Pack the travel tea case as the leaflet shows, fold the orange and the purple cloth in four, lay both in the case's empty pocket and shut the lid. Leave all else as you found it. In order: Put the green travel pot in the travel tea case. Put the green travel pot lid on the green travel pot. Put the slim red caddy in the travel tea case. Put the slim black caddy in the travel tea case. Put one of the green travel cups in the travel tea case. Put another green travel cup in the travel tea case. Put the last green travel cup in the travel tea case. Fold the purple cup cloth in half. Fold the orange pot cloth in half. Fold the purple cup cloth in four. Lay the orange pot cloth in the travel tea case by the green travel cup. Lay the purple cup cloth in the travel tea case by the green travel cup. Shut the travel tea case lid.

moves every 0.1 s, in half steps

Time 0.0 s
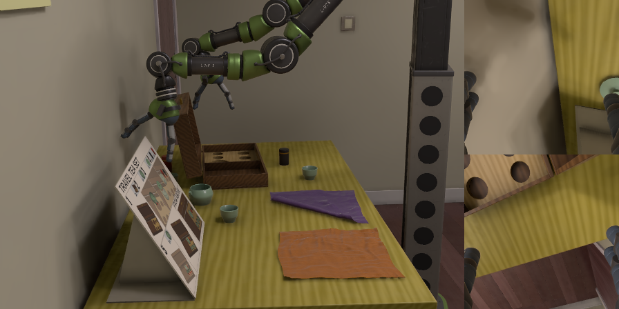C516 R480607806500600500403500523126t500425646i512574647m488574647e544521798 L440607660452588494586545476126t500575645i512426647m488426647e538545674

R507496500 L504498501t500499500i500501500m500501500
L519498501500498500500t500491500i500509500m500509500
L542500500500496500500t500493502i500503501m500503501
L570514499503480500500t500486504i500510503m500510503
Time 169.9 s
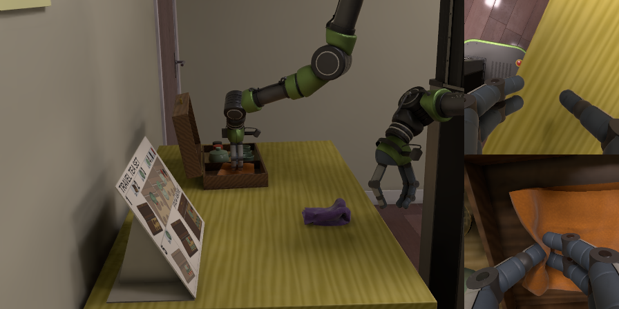C516 R503645726500600500507500400000t500496644i512510646m488510646e575552677 L596622573497597475407488464036t500527645i512474647m488474647e653543521

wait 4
Rt500509495i500491496m500493497
Rt500499499i500499499m500500499
Rt500487501i500507500m500507500
Rt500483502i500510501m500510501
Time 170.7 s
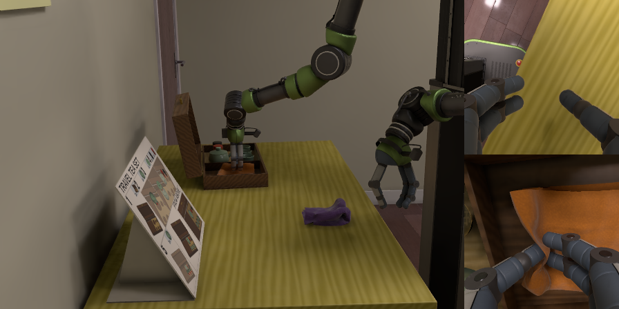C516 R503645726500600500507500400000t500494644i512510645m488511645e575552678 L596622573497597475407488464036t500527645i512474647m488474647e653543521

Rt500483502i500511501m500510502
Rt500491501i500506501m500506501
Rt500497500
hold
R502492501
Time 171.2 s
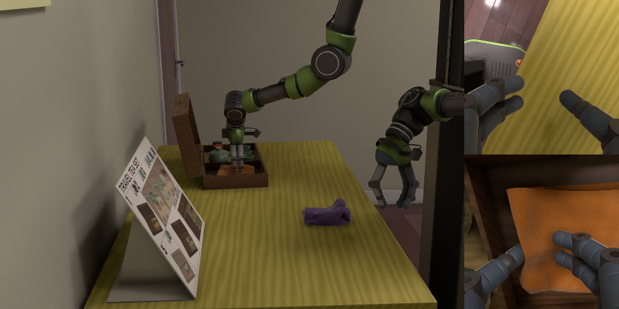C516 R503645726500600500507500400024t500479645i512520647m488520647e575552678 L596622573497597475407488464036t500527645i512474647m488474647e653543521

R502480501
R503464500
R503450500
R503432500
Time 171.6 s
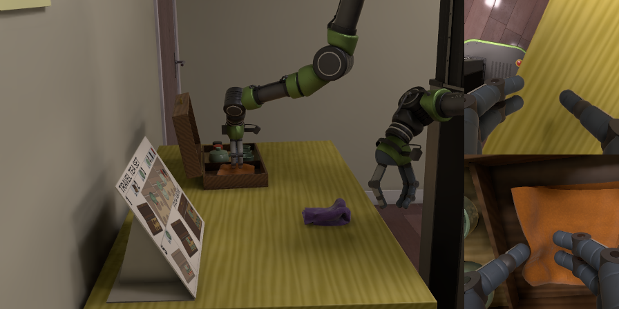C516 R503641726500600500507500400024t500479645i512520647m488520647e577552677 L596622573497597475407488464036t500527645i512474647m488474647e653543521

R503416500
R503410500
R503416500
R501436498
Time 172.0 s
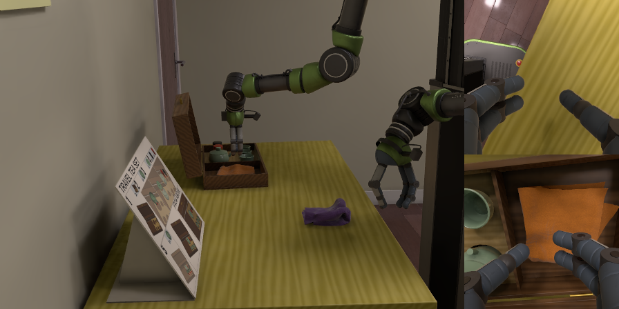C516 R503628726500600500507500400024t500479645i512520647m488520647e581553675 L596622573497597475407488464036t500527645i512474647m488474647e653543521

R501460498
hold
hold
R502496501
